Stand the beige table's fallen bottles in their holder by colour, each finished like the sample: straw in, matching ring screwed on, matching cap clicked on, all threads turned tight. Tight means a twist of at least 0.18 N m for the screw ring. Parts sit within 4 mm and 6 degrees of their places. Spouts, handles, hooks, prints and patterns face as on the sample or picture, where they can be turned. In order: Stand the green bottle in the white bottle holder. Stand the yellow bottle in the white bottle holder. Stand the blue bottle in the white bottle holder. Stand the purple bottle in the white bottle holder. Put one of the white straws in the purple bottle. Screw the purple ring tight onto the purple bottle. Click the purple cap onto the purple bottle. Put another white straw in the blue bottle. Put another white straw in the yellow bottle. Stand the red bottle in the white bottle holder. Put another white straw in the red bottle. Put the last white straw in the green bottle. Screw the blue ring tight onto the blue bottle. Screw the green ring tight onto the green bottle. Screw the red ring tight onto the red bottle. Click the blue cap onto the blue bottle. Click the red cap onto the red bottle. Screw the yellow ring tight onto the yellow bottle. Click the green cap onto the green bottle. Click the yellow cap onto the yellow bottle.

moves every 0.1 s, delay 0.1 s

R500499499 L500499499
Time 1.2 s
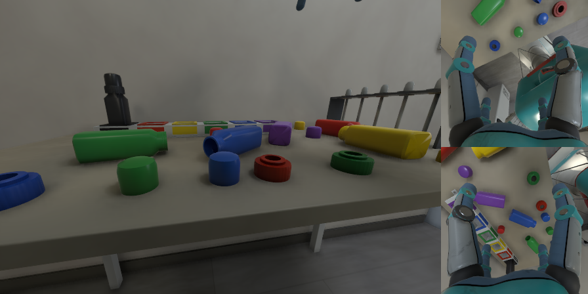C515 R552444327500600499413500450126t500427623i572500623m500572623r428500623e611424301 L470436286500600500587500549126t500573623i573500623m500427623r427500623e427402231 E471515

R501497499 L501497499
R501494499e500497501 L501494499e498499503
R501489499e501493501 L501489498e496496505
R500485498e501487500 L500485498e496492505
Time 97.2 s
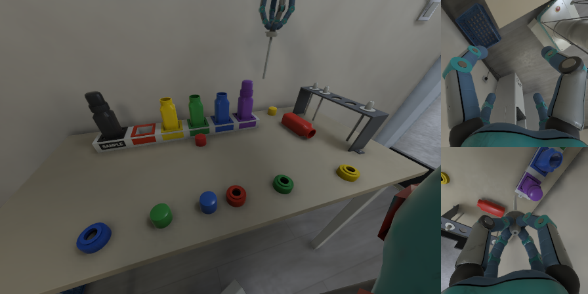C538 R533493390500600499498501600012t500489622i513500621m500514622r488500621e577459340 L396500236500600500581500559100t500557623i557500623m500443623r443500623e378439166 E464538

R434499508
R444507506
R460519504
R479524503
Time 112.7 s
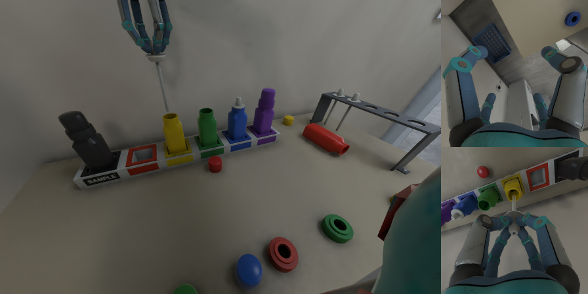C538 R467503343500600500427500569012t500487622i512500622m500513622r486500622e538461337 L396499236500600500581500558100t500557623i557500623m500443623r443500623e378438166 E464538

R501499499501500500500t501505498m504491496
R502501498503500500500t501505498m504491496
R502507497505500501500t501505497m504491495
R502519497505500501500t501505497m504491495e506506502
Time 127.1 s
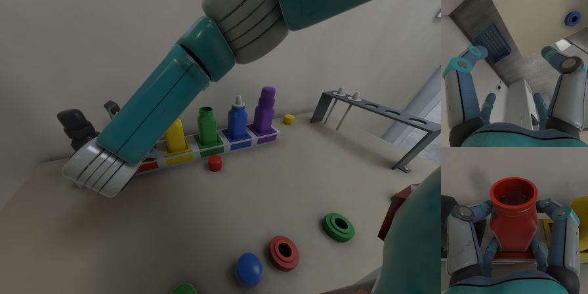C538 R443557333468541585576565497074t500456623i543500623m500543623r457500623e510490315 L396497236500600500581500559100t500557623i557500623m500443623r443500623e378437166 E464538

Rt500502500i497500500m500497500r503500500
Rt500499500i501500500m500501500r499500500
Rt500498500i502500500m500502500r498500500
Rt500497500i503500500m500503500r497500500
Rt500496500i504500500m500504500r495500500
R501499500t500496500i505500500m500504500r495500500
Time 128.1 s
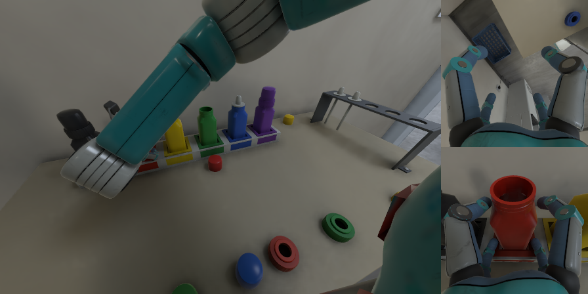C538 R444557331468543585576564496089t500449623i551500623m500551623r449500623e511490315 L396497236500600500581500558100t500557623i557500623m500443623r443500623e378437166 E464538

R509470475484501495500
R510459473479502496500t500509500i493500500m500493500r507500500
R508446481475507499500t500514500i488500500m500488500r512500500
R513441494473513503500i488500500m500488500r512500500
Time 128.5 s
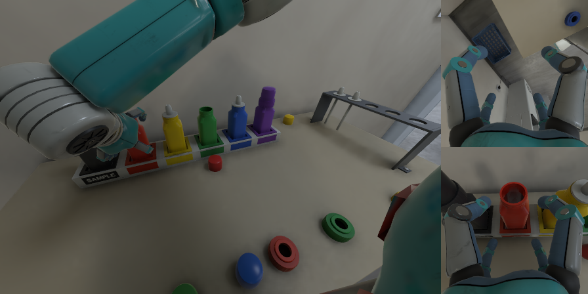C538 R448539321475569568579555473080t500454623i547500623m500547623r452500623e516475325 L396497236500600500581500558100t500557623i557500623m500443623r443500623e378438166 E464538

R529450509471519506500t500508500i488500500m500488500r512500500
R546464521471523506500t500511500i488500500m500488500r512500500
R557478527472523504500t500512500i488500500m500488500r512500500
R561488528473522501500t500512500i488500500m500488500r512500500
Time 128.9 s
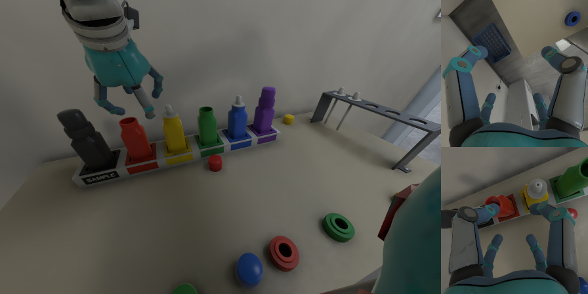C538 R462524326484589543563543435057t500465623i536500623m500535623r464500623e531469334 L396497236500600500581500558100t500557623i557500623m500443623r443500623e378438166 E464538

R561494528474522498500t500508500i491500500m500491500r509500500
R562497528475522496500t500505499i492500498m500492498r508500498
R562499528479522496500t500502500i498500500m500498500r502500500
R562499528484522496500t500503499i496500499m500496499r505500499
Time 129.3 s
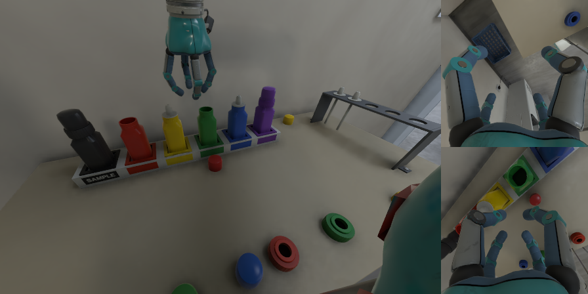C538 R489522338496599510536511407036t500475623i525500623m500525622r475500623e560468341 L396497236500600500581500559100t500557623i557500623m500443623r443500623e378437166 E464538

R562499527492522498500t500510496i486500495m500486495r514500495
R562499527498522499500t500501500i499500500m500499500r501500500
R563498526500522500500t500506498i491500497m500491497r509500497
R563498526500522500500t500496503i505500503m500505503r495500503e549483481
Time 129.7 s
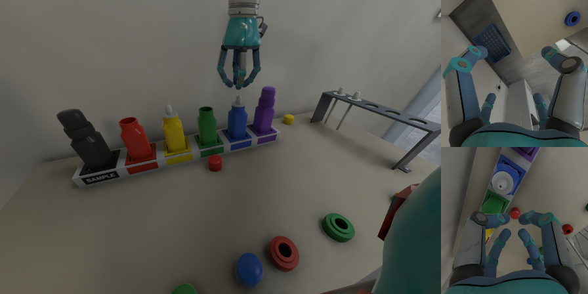C538 R516522350500600500504500400024t500480621i518500621m500518621r482500621e584466338 L396497236500600500581500559100t500557623i557500623m500443623r443500623e378438166 E464538

R562499526500522500500t500498502e543480479
R562499527500521500500
R563499527500521500500
R563498527501522500500
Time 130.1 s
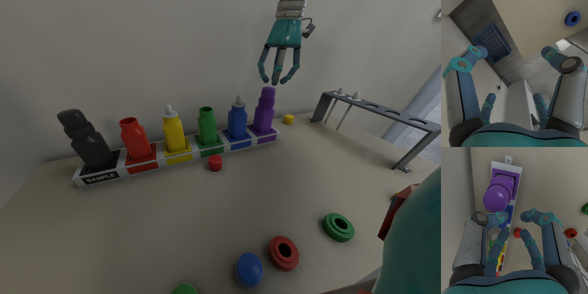C538 R543522361500600500471500404030t500478623i521500623m500521623r479500623e605458329 L396498236500600500581500558100t500557623i557500623m500443623r443500623e378438166 E464538

R563498526501522500500
R562498526500522500500
R563499526500522500500
R563499526500521500500
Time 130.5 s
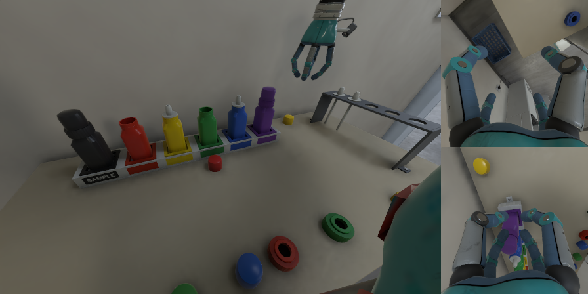C538 R570522373500600500441500419030t500478623i522500623m500522623r478500623e615452320 L396498236500600500581500559100t500557623i557500623m500443623r443500623e378438166 E464538

R563498526500521499500
R562499526500522499500
R561501526500522500500
R558505524500520500500
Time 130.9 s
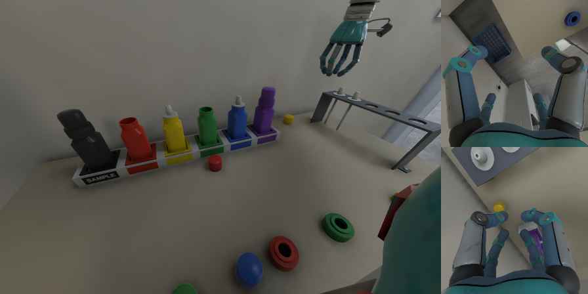C538 R597522385500600500418500443030t500478623i522500623m500522623r478500623e618451318 L396498236500600500581500559100t500557623i557500623m500443623r443500623e378438166 E464538

R551510521501518500500
R540515516501514500500
R524517510501508499500
R511514505500504499500
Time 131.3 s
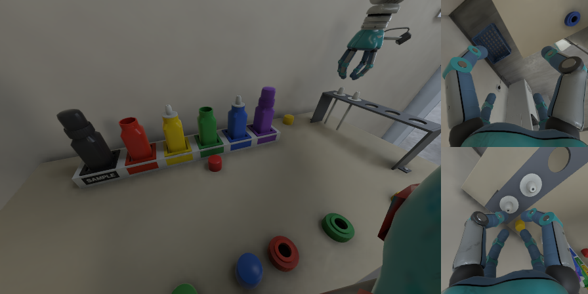C538 R617528394499600500407499463030t500478623i522500623m500522623r478500623e615459322 L396497236500600500581500559100t500557623i557500623m500443623r443500623e378438166 E464538

R504506501
hold
hold
R500499500
